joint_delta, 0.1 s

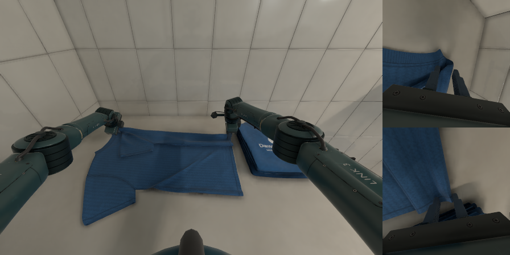R joints 82 6 -96 22 -97 68 -66, 696 -202 833, 24 -10 -97, 97 -8 25, 30. L joints 78 23 -97 20 -98 38 -85, 748 416 835, 59 21 -78, 80 -8 59, 30. Torso joints 358. Base. Head 0 36. Camera 117 0 1302, 81 0 -59, 0 -100 0

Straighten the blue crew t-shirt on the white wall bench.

R510504501509501509503500 L509507496515495508509500 E501500
